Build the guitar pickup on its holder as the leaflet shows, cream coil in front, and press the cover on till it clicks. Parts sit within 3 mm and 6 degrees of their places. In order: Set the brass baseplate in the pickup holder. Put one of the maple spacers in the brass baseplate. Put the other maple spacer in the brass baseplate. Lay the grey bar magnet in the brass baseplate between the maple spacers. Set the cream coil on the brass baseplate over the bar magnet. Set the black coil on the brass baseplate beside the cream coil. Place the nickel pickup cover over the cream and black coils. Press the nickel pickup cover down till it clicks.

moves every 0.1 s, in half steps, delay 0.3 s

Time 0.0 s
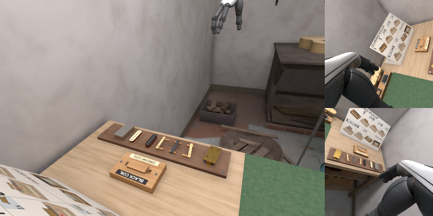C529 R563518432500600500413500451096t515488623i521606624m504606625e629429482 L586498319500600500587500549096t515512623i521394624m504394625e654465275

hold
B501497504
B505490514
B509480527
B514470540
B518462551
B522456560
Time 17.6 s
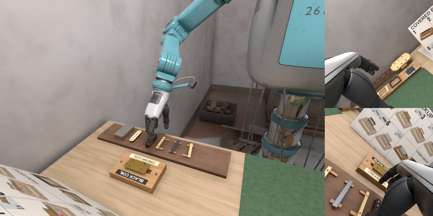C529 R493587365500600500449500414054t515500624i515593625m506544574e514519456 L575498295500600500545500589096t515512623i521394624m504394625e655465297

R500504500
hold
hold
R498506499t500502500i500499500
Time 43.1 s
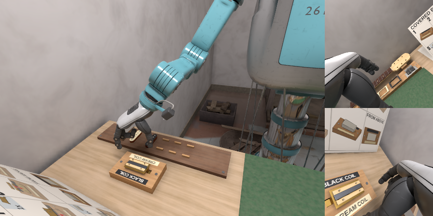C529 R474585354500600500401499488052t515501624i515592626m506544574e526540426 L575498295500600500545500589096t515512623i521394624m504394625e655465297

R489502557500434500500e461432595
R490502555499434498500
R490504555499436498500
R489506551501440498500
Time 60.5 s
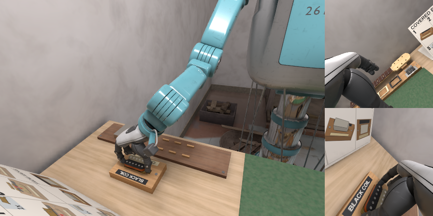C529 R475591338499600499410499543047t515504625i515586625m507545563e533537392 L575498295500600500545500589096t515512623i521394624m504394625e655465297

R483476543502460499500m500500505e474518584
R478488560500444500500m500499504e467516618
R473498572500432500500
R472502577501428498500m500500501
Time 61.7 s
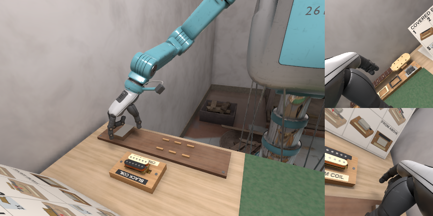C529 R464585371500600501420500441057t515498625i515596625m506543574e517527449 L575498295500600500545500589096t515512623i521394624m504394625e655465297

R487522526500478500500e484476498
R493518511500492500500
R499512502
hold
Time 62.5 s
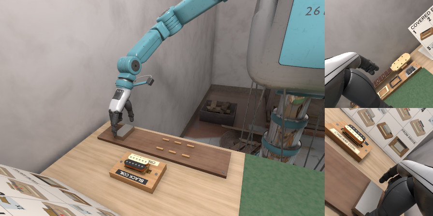C529 R459590384500600500453500412057t515498625i515596625m506543574e509511457 L575498295500600500545500589096t515512623i521394624m504394625e655465297

hold
hold
R498498501
hold
R500500500
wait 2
R500504500
R500510500
R499518498
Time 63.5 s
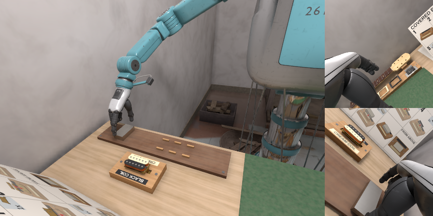C529 R459590384500600500453500412057t515498625i515596625m506543574e509510457 L575498295500600500545500589096t515512623i521394624m504394625e655465297

R499524498
R501522498
R500516500500498500500
hold
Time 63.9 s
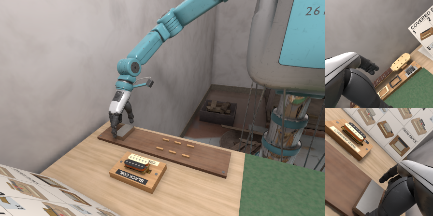C529 R459593384500600500453500412057t515498625i515596625m506543574e509512456 L575498295500600500545500589096t515512623i521394624m504394625e655465297

hold
hold
Rt500502500i501496500
Rt500504500i501494500
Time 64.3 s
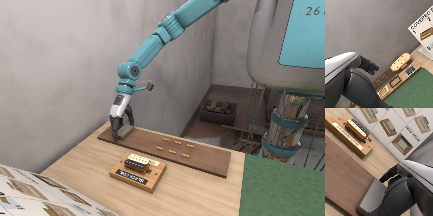C529 R459595384500600500454500411057t515498625i515596625m506543574e510515454 L575498295500600500545500589096t515512623i521394624m504394625e655465297

Ri500494500
Rt500503499i500494500
Rt500503499i500494500
Rt500504500i500494500
hold
Rt500509501i500492500m500500497
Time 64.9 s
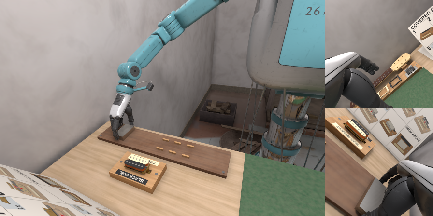C529 R459595384500600500454500411049t515502624i515589625m506543574e510515454 L575498295500600500545500589096t515512623i521394624m504394625e655465297

Rt500514501i501488500
R500492500m500500497
R500480500t501514500i501487500m500500497
R500466500500502500500t501513500i501486500m500500497
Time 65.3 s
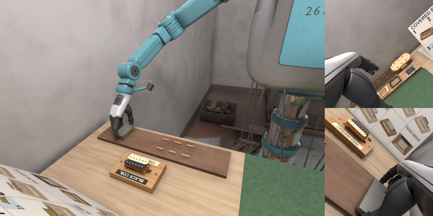C529 R459595384500600500454500411047t515504624i515586625m506544572e510515454 L575498295500600500545500589096t515512623i521394624m504394625e655465297

R502456494500506500500m500500497
R509458482498516499500
R514468469497530497500m500500497
R522480454495548497500
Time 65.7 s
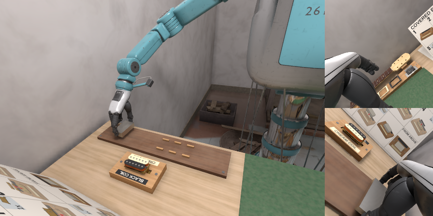C529 R459589384500600500452500412046t515504625i515586625m507544568e508510457 L575498295500600500545500589096t515512623i521394624m504394625e655465297

R526488439494562498500m500500497
R528492433494570500500
R528494431494570500500
R528494431492570498500m500501499
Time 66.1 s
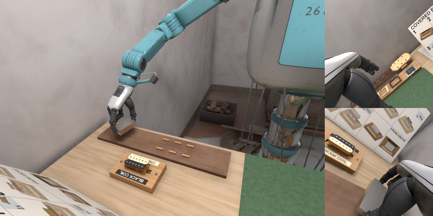C529 R462584376502600497431499427046t515504625i515586625m507544565e510513457 L575498295500600500545500589096t515512623i521394624m504394625e655465297

R531494429492570498500
R533496430494570498500
R533496430494570498500
R532498432494568498500
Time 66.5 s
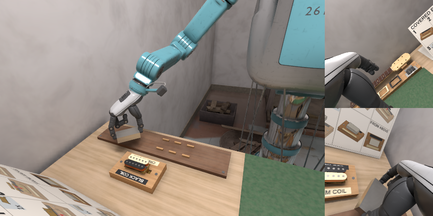C529 R469583360500600491403498477047t515504625i515586625m507544563e523537437 L575498295500600500545500589096t515512623i521394624m504394625e655465297

R531500436496562499500
R524506446496550499500
R518512463498536499500
R511516482500518500500
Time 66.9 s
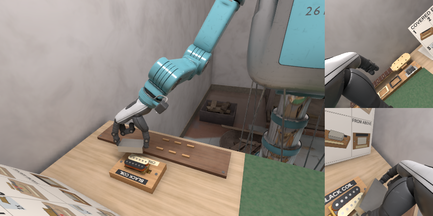C529 R474582347496599488402499521047t515504625i515586626m507545563e530543418 L575498295500600500545500589096t515512623i521394624m504394625e655465297

R504514493500506500500
hold
hold
hold
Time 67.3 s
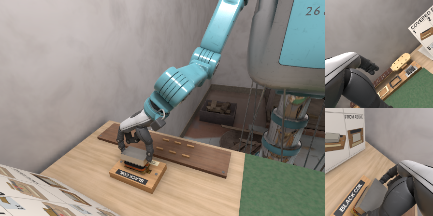C529 R477585341494599488409500542047t515504625i515586626m507545563e535542402 L575498295500600500545500589096t515512623i521394624m504394625e655465297

R499504502
R498506501
R498506501
R498506499
R499506498502500499500
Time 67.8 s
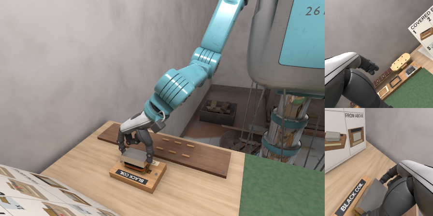C529 R477585341494599487409500542047t515504625i515586626m507545563e535542402 L575498295500600500545500589096t515512623i521394624m504394625e655465297

R499504496505500497500
R498502493509500496500
R498504493514500493500
R499506496516500494500
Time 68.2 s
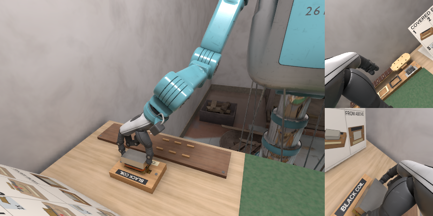C529 R476587341495599488409500542047t515504625i515586626m507545563e535542402 L575498295500600500545500589096t515512623i521394624m504394625e655465297

R499508498512500495500
R500508500507500498500
R500510500
R500510500
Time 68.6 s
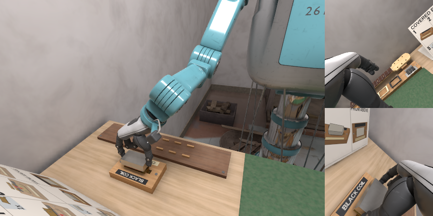C529 R476588340499600498409500542047t515504625i515586626m507545563e533539395 L575498295500600500545500589096t515512623i521394624m504394625e655465297

R501510498
hold
R500502500
hold
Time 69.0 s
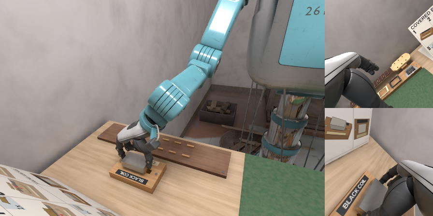C529 R476590340500600500409500542047t515504625i515586626m507545563e534538395 L575498295500600500545500589096t515512623i521394624m504394625e655465297

hold
Rt500507500i500493500
Rt500501500i500500501
Rt500499500i500501500
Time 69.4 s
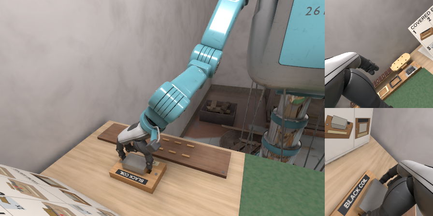C529 R476590340500600500409500542047t515503625i515586626m507545563e534538395 L575498295500600500545500589096t515512623i521394624m504394625e655465297

Rt500498500i500501500
Rt500498500i500502499
Rt500497500i500502500
Rt500497500i500503500
Rt500499500i500504500m500499505
Rm500500506
Ri500502500m500500506
R500496500m500500506
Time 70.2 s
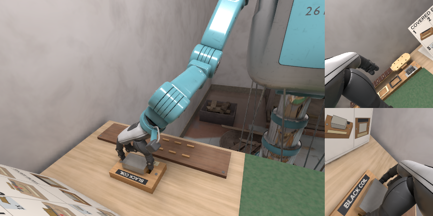C529 R476591340500600500409500542054t515499624i515591626m507545563e534538395 L575498295500600500545500589096t515512623i521394624m504394625e655465297

R500488500m500499505
R500482500
R502480501e491496504
R502484501
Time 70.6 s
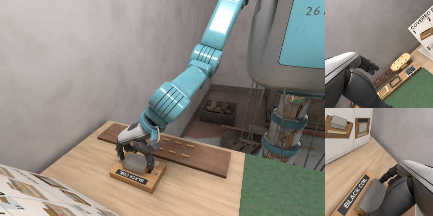C529 R476590340500600500409500542055t515499624i515594625m507544572e533538395 L575498295500600500545500589096t515512623i521394624m504394625e655465297

hold
R500498500
hold
hold
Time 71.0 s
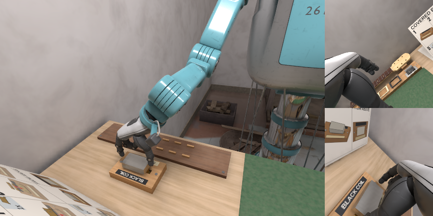C529 R476586340500600500409500542054t515499624i515594625m507543574e532538395 L575498295500600500545500589096t515512623i521394624m504394625e655465297

Rt500505500i500495500
Rt500511500i500489500
Rt500512500i500489500
Rt500511500i500489500
Rt500501500i500498500
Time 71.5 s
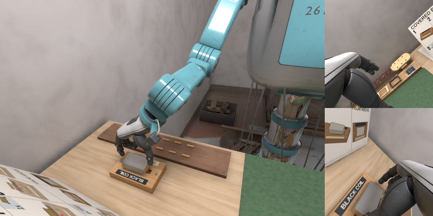C529 R476586340500600500409500542046t515504625i515588626m507543574e532538395 L575498295500600500545500589096t515512623i521394624m504394625e655465297

Rt500505500i500494500m500500499
Rt500502500i500498500m500500501
Rt500503500i500498500
Rt500502500i500497500m500500501
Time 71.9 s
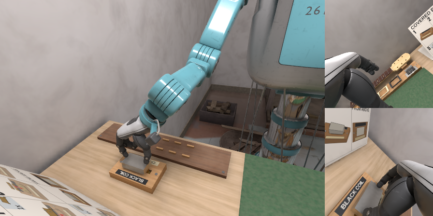C529 R476586340500600500409500542034t515512625i515579626m507543574e532538395 L575498295500600500545500589096t515512623i521394624m504394625e655465297

Ri500500499
R500502500i500501500
R500506500
R500512500
R502516501
R502522501
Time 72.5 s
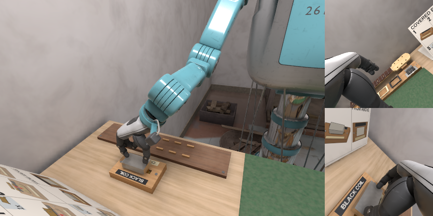C529 R476587340500600500409500542029t515516625i515577625m507543574e532538395 L575498295500600500545500589096t515512623i521394624m504394625e655465297

R501530502
R501534502
R503536505i501500500
R503538505503500497500t502501500
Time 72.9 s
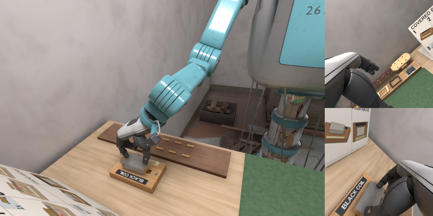C529 R476587340499600499409499542029t514516624i515578625m507543574e533538395 L575498295500600500545500589096t515512623i521394624m504394625e655465297

hold
hold
R503528503t503500501i502503501
R503518503
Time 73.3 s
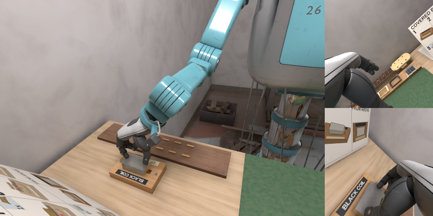C529 R476587340499600499409500542030t514515624i514577625m507543574e533538395 L575498296500600500545500589096t515512623i521394624m504394625e655465297

R502508501
R500500500t502499500i501503501
R500496500t502498500i500503501
R500494500
